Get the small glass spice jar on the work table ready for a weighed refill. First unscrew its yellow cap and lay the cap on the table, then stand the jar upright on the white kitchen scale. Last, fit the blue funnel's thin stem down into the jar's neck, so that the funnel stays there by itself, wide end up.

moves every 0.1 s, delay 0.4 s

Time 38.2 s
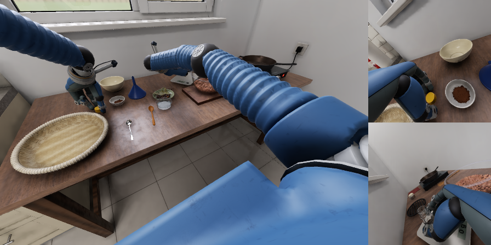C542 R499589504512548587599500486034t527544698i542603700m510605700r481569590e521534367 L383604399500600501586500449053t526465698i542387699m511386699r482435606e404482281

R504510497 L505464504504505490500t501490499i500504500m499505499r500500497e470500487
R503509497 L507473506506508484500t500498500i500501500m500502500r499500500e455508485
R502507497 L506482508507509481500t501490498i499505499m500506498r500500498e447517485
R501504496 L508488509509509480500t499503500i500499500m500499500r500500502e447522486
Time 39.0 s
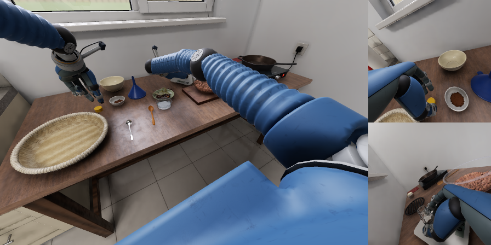C542 R499594504513548587599499486034t527544698i542603700m510605700r481569590e521538367 L386590401515599506581491442043t527459697i541389699m511389699r481435605e392478273

Rt500498500i500503500m500503500 L511491508516502482500
Rt500498500i500504500m500504500 L512491509517500483500
R501498496t500493500i500509500m500508500r500498504 L513491509518498484500
Rt500485500i500516500m500515500r500497509 L513492508518497486500
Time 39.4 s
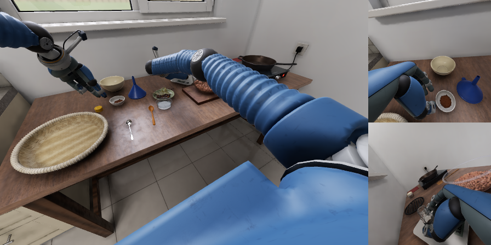C542 R500595504513547587599499486035t527543698i542603700m510605700r481569590e521538367 L392586406539591516572481433030t527450696i541394698m511394698r482435601e376483266

Ri500515500m500514500r500496511 L513493506516496488500
Rt500501500i499500500m500499500r500498510 L514494505514495491500
R501492496t500499500i500502500m500502500r500499507 L515494504513495492500
R501484494t500496500i500505500m501505500 L514494504512494494500e569476533
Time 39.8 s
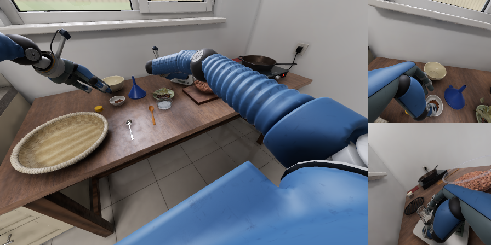C542 R500595504513548587599499486044t527539698i542608700m510610700r482569591e521538367 L397582411557576532567481428044t526460698i541390700m511390700r481435607e367487261

R500476492r500500503 L511494505511493496500e560489531
R498468489i500504500m500504500 L511493505512491496500e558497531
R496460485499500500500t500490500i500509500m500509500 L514493506513490496500e561504532
R495454479t500483500i500517500m500516500 L515493507514488497500e561509532
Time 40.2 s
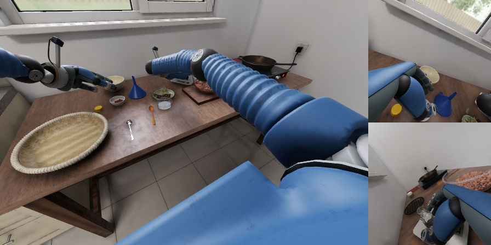C542 R500595504513548587599499486060t527531698i541617700m510618700r482565604e522538367 L402579415564559549568486428044t526460698i541390700m511390700r481435607e380478264

R494454469t500476500i500524500m500523500 L516494507514489498500e549515528
R492458461t500477500i500520500m500524500 L512495505511491498500e529516521
R490461458t500484500i500515500 L507498502506495498500e511514514
R489465460t500492499 Le499510508
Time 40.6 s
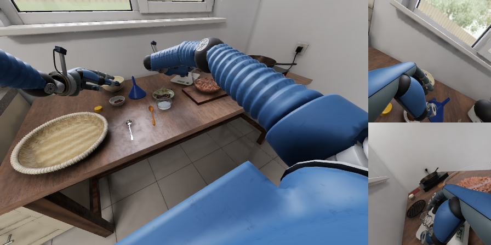C542 R499585501512547587599499487078t526523698i542627700m511627700r482565607e525529368 L406576418562546563574493433044t526460698i541390700m511390700r481435607e403472273

R491469465
R494477473
R497486485
hold
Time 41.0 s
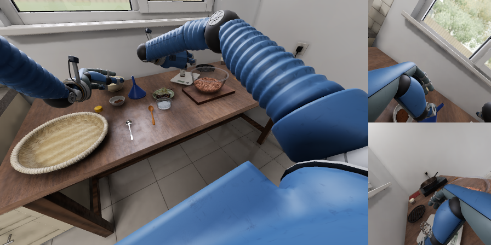C542 R496570489511547587599499487133t526495699i542653700m511655700r482565607e532512366 L409573421555534576581501441044t526460698i541390700m511390700r481435607e417474279

hold
R500499499
hold
L500498498
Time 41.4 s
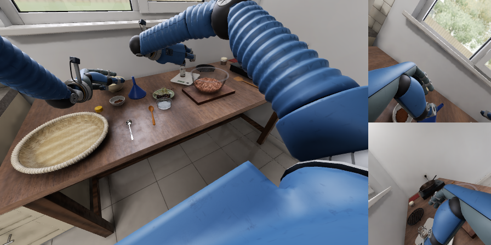C542 R493561479512548587599499487138t526493698i542657700m511657700r482565607e535504365 L410573421555534576581500441044t526460698i541390700m511390700r481435607e417475280

hold
R500497497
hold
hold
hold
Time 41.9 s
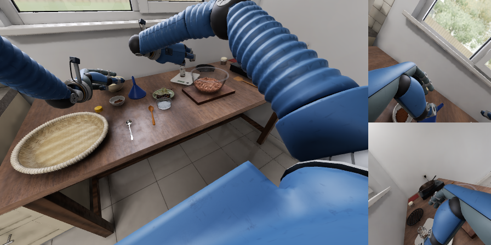C542 R493561479512548587599499486138t526493698i542657700m511657700r482565607e534504364 L410573421555534576581500441044t526460698i541390700m511390700r481435607e417475279

L508507510t500499500i500501500m500501500e489517511
L517516522t500495500i500505500m500505500e483529517
L526524534t501497500i500502500m500502500r500500499e480540523
L527525537t501492499i500504499m500504499r500500496e485545525
L524518531t500499500m500501500r500501500e490539521
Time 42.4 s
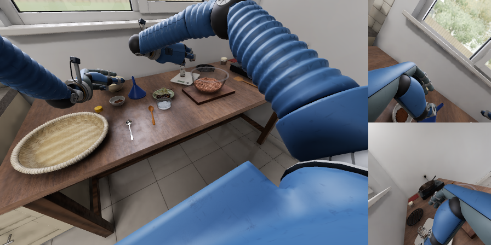C542 R493561478512548587599499486138t526493698i542657700m511657700r482565607e534504364 L410574421555534576581500441044t526460698i541390700m511390700r481435607e417475280

L518510523t500495499i500504499m500504499r500500498e498531517
L512503514t500500501i500502500m500502500r500500502e503521513
L508500509t500497500i500503500m500504500e505516510
L504499504i500502501r500500502e503513508
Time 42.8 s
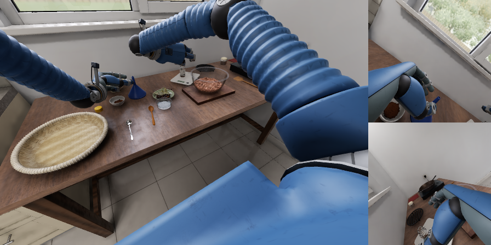C542 R493561478512548587599499486138t526493698i542657700m511657700r482565607e534504364 L419582433556534576581500441035t527455698i541394699m511394699r481435604e412485285

Li500500501m500501500e501511506
Lt500491498i500503499m500503499r500499497
Lt500499500i500501500m500501500r501500500
Lt500496499i500503499m500503499r500500498
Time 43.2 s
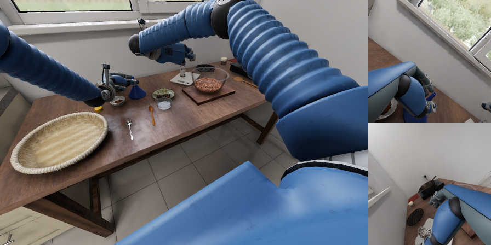C542 R493561478512548587599499486138t526493698i542657700m511657700r482565607e534504364 L424585439555534576581500441029t527453698i541397699m511397699r481435606e412491289

Lt500500502i500503501m500503501r500501502
Lt500499501i500504500m500504501
Lt500499501m500503501r500500502
Lt500495500i500505500m500505500
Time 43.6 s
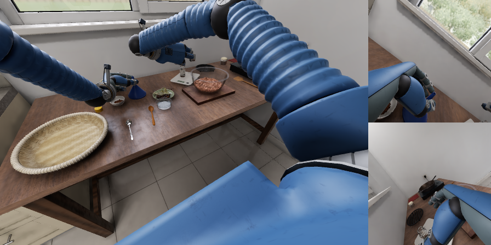C542 R493561478512548587599499486138t526493698i542657700m511657700r482565607e534504364 L424585439555534576581500441022t527448697i541399699m511400699r482435605e413491290

Lm500506500
Lt500499500i500505500m500501500
Lt499501499i500505500
Li500502500
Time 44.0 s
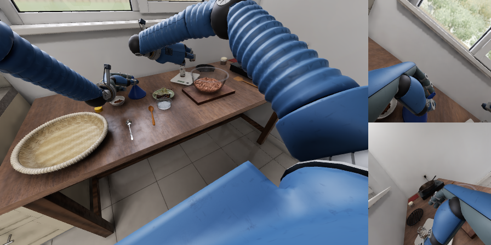C542 R493561478512548587599499486138t526493698i542657700m511657700r482565607e534504364 L424585440555534576581500441017t527447698i541403700m511404700r482436606e413491290

Lt500491498i500502499m500506498r500500498
Lt501483496i499504498m500509497r500500495
Lt502479494i499507497m499510496
Lr500500495
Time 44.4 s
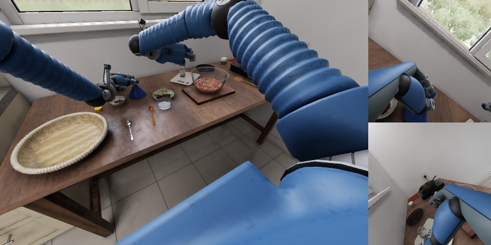C542 R493561478512548587599499486138t526493698i542657700m511657700r482565607e534504364 L424585440555534576581500441014t527447698i542408700m511405700r482435607e413491290

Lt502482495r500500495
hold
Lr500499496
Lr500499496
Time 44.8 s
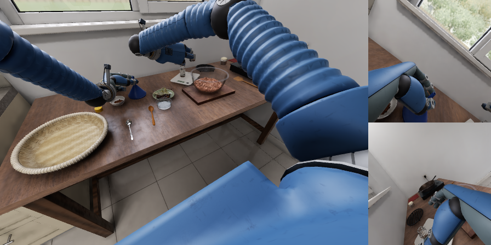C542 R493561478512548587599499486138t526493698i542657700m511657700r482565607e534504364 L424585440555534576581500441010t527444698i542408699m511406700r482435602e413491290

L500496499
L500482499r500499496
L500466499500499499500
R500497498 L503456500498498494500m500510496r500498497
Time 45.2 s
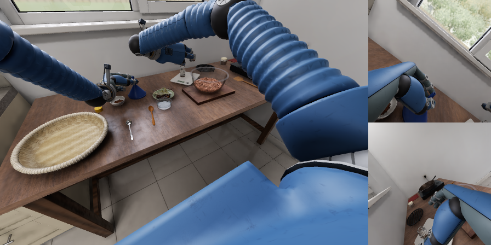C542 R493561478512548587599499486138t526493698i542657700m511657700r482565607e534504364 L424585440555534576581500441010t527444698i542408699m511406700r482435597e413491290

R501496497501499500500t500501501i500501500 L507458500495497488500
R501495494502495502500i500499500m500499500 L510470501493497483500t500484495r500498498
R503494490504490505500t500501500 L510480502493496481500
R504491486505485507500 L511487502493496480500
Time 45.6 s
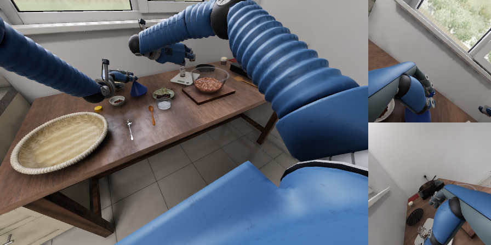C542 R493561478513548587599499486138t526493698i542657700m511657700r482565607e534504364 L424578440555534577582499442009t528443698i542408699m511407700r482433592e414488288

R505490483505482508500 L512488502493496479500
R505489482506480508500 L512488501493495479500
R504490482506480509500e560492499 L510488502493495480500
R504490483506480509500 L511488502493496480500
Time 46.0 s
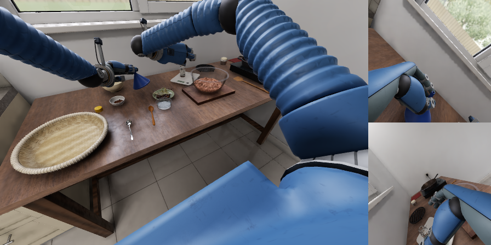C542 R493560476504545589600503494136t526494698i542656700m511656700r482565607e540501364 L427568441558529577582477447009t528443698i542408699m511407700r482431590e413481283

R504490484505481509500 L511489502493496480500
R503490484505481509500 L511489501493496480500
R503490484506481509500 L512489501492496480500
R504490484506480509500 L512489501492496480500
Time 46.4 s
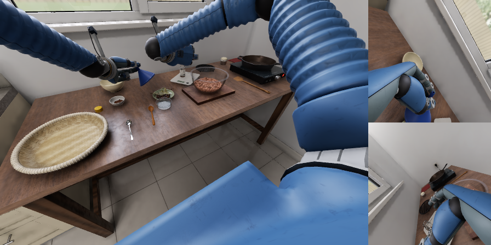C542 R493556471477536590597512520136t526494698i542656700m511656700r482565607e562492363 L432564442559520578575451456009t528443698i542408699m511407700r482431590e411479282

R504490484507480509500 L512489502493496480500
R504490485507480508500 L512489502493496480500
R503491485507480508500 L512489502493495480500
R502490485507480509500 L512489501493496480500
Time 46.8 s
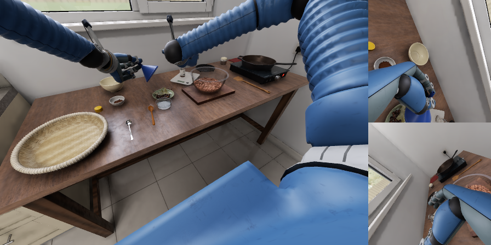C542 R493552465452525584588520544136t526494698i542656700m511656700r482565607e584492360 L436560443559513580561429466009t528443698i542408699m511407700r482431590e410478281

R503491485506480509500 L512489501493496480500
R503491486507480509500 L511488501493496480500
R503490486507480509500 L511488501493496480500
R503491487507480509500 L512488501493496480500
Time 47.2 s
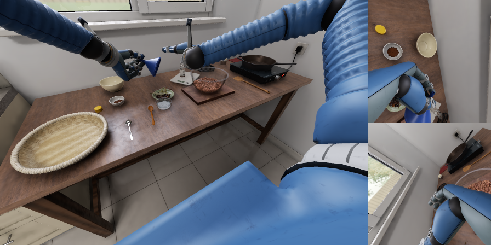C542 R492549459430512571571523566136t526494698i542656700m511656700r482565607e605499356 L440556445556506583542412478009t528443698i542408699m511407700r482431590e411478281

R503490487507480509500 L512488502493496480500
R502491487507480508500 L512488502493496480500
R502490488507480508500 L512489501494496480500
R502492488506482507500 L511490501494496482500
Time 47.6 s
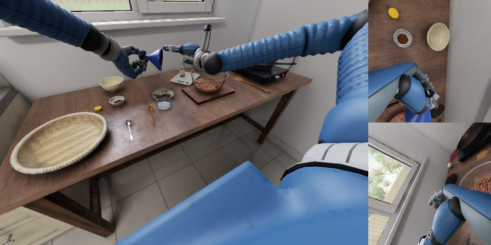C542 R492545454414498551549524584136t526494698i542656700m511656700r482565607e623511351 L445552446552500586519402489009t528443698i542409699m511407700r482431590e412478281

R503494491505486506500 L509492500495497485500
R503497494503492504500 L505493500498499491500
L502496498500500496500
hold
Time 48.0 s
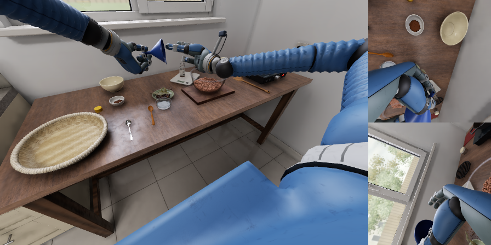C542 R491541448405484527524520595136t526494698i542656700m511656700r482565607e635524345 L449549447546496589494400499009t528443698i542409699m511407700r482431590e413479282

hold
hold
hold
R500498498
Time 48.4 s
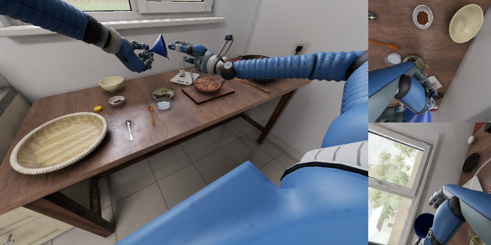C542 R491540445404479516513517598136t526494698i542656700m511656700r482565607e639532343 L451547448543495590483401503009t528443698i542409699m511407700r482431590e413480283

hold
L498498498t498484495
hold
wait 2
R492496505500495498500t500501500i500501499m500501499
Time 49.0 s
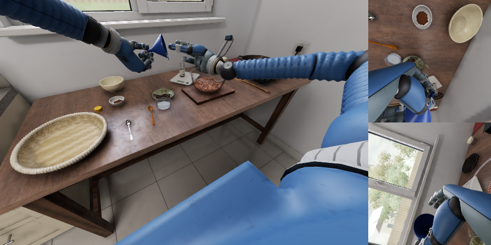C542 R491540446404479517513518598136t526494698i542656700m511656700r482565607e639532343 L451547448543495590483401502009t528443698i542409699m511407700r482431590e412480283

R483495511499491496500t500504501i499500500m500499500r500500499
R473496515498489494500t500504500i500498500m500497500r500499500
R469499513497491494500t500504500i500495500m500495500
R471501507498495496500 L499498498
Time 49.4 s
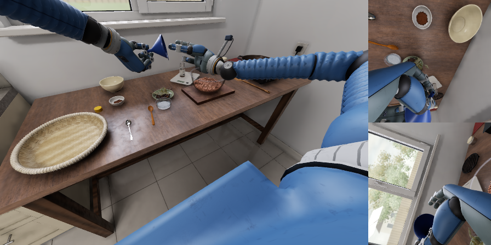C542 R491540446404479517513518598136t526494698i542656700m511656700r482565607e639532343 L451547448543495590483401502009t527443698i542409699m511407700r482431590e412480283

R477502502t500502500i501500500m500499500r500501500
R483502498t500507501i500498501m500496500r500501497
R488500497t500499500i500499500m500499500r500501500
R493499497t500498500r500500501 L500498498
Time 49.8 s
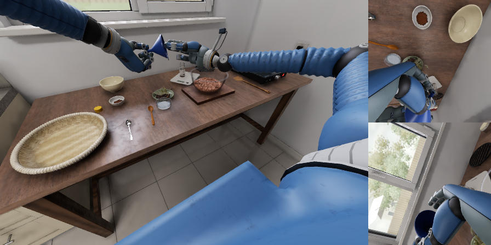C542 R482540450401485503500519598128t526499698i542652700m511653700r482564607e633531348 L451547448543495590483401502009t527443698i542409699m511407700r482431590e412480283

hold
L500498498
Rt500503500i500496500m500496500
Rt500510500i500488500m500488500
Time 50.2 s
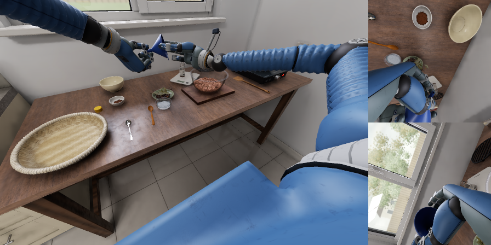C542 R476541451401486503500520598123t526501699i542650700m511650699r482565605e628529352 L451547448543495590483401502009t527443698i542409699m511407700r482431590e412480283

Rt500510500i500488500m500488500
Rt500510500i500488500m500488500
R499498498t500498500i499500500m500501500
Rt501503500i499499500m500500499r500500498
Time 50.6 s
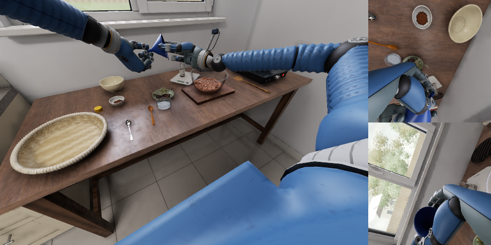C542 R476542451401486503501520598122t526501698i542648700m511649699r482565607e627529353 L451547448543495590483401502009t527443698i542409699m511407700r482431590e412480283

Rt501509500i499497500m500499499r500500495
R499497497t501513500i500494500m500494499
Rm500495500r500500495
Rt500513500i500491500m500492500r500500495
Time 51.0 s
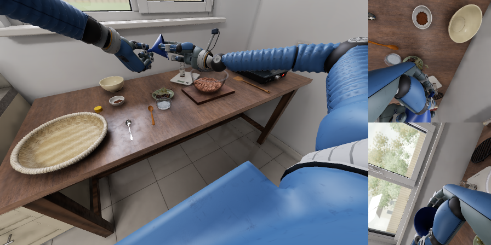C542 R476542451401486503501520598108t526506698i542640700m511639700r482565607e627529353 L451547448543495590483401502009t527443698i542409699m511407700r482431590e412480283

hold
Rr500501496
Rr500501496
Lt500484495m499511495
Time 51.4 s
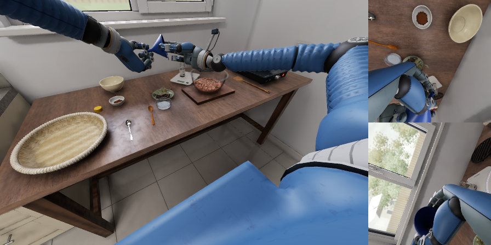C542 R476542451401486503501520598105t527508698i542640700m511639699r482565601e627529353 L451547448543495590483401502009t527443698i542409699m511407700r482431590e412480283

Rr500501496
hold
Rr500501497
R499497497r500502498
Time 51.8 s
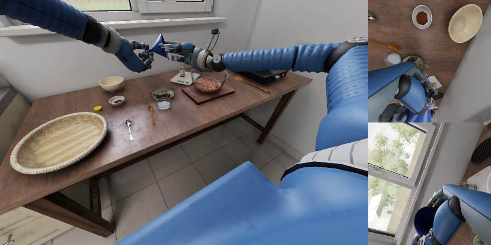C542 R476542451401486503501520598104t526508698i542639700m511637699r482566595e627529353 L451547448543495590483401502009t527443698i542409699m511407700r482431590e412480283

hold
hold
Lt500492498i499503499m500505498
Lt499500500i500501500m500501500
Lt500501500i500498500m500498500
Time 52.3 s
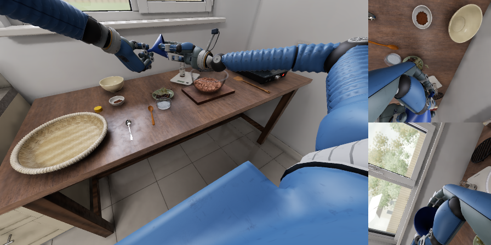C542 R475542451401486503501520598104t526508698i542639700m511637699r481568591e627529353 L451547448543495590483401502009t527443698i542409699m511407700r482431590e412480283

Lt500502500i500497500m500497500
Lt500503500i500496500m500496500
Lt500508500i500492500m500492500r500502504
Lt499512499i500488500m500489499r500503509
Lr500504510
Lt500505500m500496500r500502510
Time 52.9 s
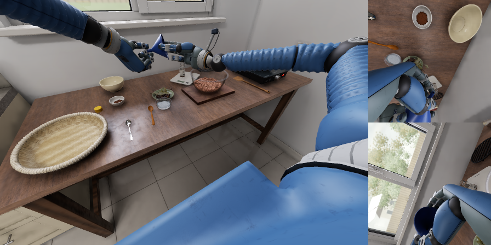C542 R475542451401486503501520598103t526509698i542638700m511637699r481569591e627528353 L451547448543494590483401502014t527445698i542406699m512404700r482431590e412480283

Lr500501507
R507495499 L495499492t500501500i500498500m500499500r500500505
R522491501500500498500 L486501480t500501500r500500503e483499495
R529489505500500496500 L479501471e473495488
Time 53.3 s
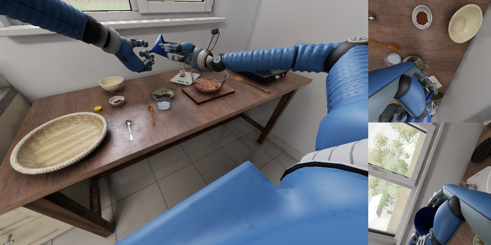C542 R475542450401486503501520598102t526509698i542638700m511636699r481569591e627528353 L451547448543495590483401502037t526457697i542394699m512393699r482435599e412480283

R523489508500501492500 L478501469e472495487
R511492511500501489500 L480501471e477497489
R506493514500502488500 L481502473e480497489
R505494517500502487500 L480501472e479496487
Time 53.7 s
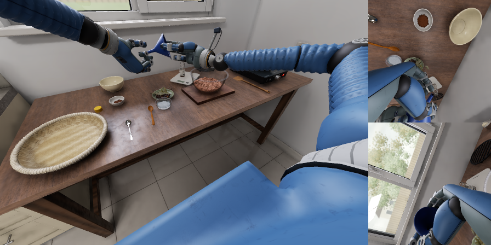C542 R480541451401487504501520598102t526509698i542638700m511636699r481569591e629529351 L448547444543494590483401502039t527458698i542392699m512392699r482436606e410479281

R506494517500502486500 L481500469e478496485
R505493519500502485500 L480499466e478495483
R506493522499503482500 L480499465e478495481
R506492526499504479500e455436500 L480498466e479496481
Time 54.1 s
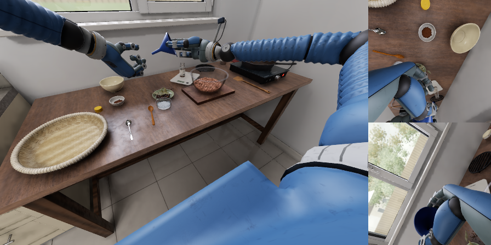C542 R485540456400500504504520598102t526509698i542638700m511636699r481569591e631521348 L441548434543494590483401501040t526458698i542392699m512392699r482436606e398474273

R507491528500504477500e446435499 L486499476e487498489
R507491529500504476500 L492499487e496501499
R507492530500504477500 Le504503506
R507492531500505477500 L501499499
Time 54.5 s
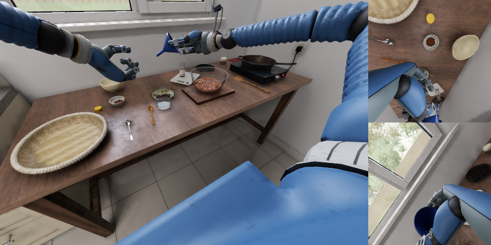C542 R488540464402519506510520597102t526509698i542638700m511636699r481569591e624505348 L433548422543494590483401501040t526458698i542392699m512392699r482436606e388471264

R505493530500505476500
R504492529500504476500
R503492529501504476500
R503494529501504476500
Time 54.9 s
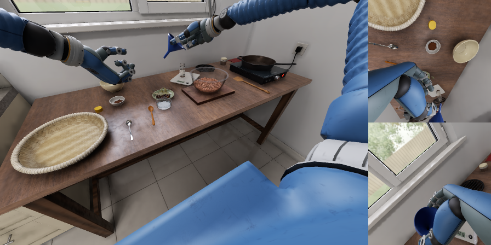C542 R492539476411545508518518597102t526509698i542638700m511636699r481569591e608485347 L431549418543494590483401502040t526458698i542392699m512392699r482436606e383470260

R502495530501504477500
R502496529501505477500
R502496528501504478500
R501496526501504479500
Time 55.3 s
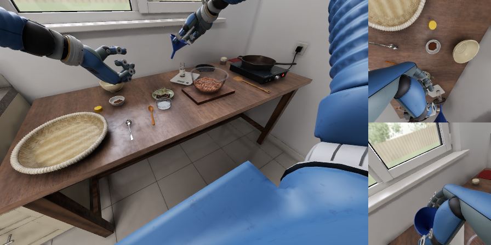C542 R495539487428568510526513596102t526509698i542638700m511636699r481569591e587475349 L431548418543494590483401502040t526458698i542392699m512392699r482436606e384469259

R501502522501503482500
R500514516502502486500
R500520509502502490500
R500515503
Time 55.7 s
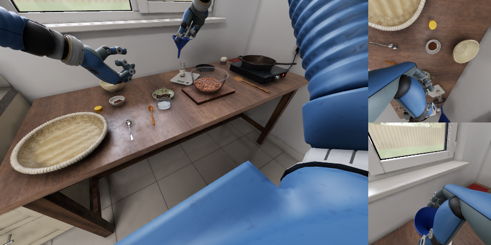C542 R498538499450586511532507594102t526509698i542638700m511636699r481569591e565477354 L431549418543495590483401502040t526458698i542392699m512392699r482436606e384469259

R499505499
hold
hold
hold
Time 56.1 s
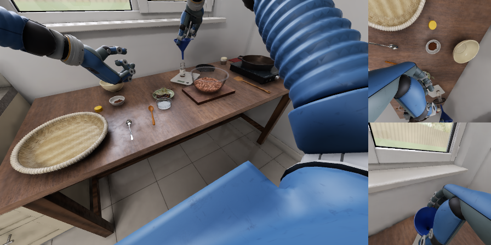C542 R500543505465593512535501594102t526509698i542638700m511636699r481569591e550488359 L431549418543495590483401502040t526458698i542392699m512392699r482436606e384469259

hold
Rt502513500i498492500r500500499
R501499497 L500499499
R501499497
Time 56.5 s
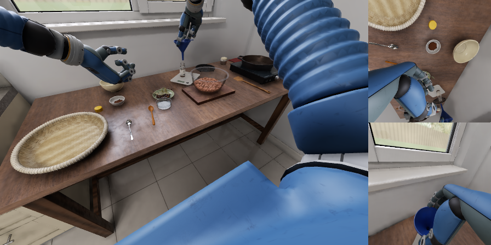C542 R500544505466593513536500593102t526509698i542638700m511636699r481569591e549487359 L431548418543494590483401502040t526458698i542392699m512392699r482436606e384469259

hold
R500499497 L500498499
hold
hold
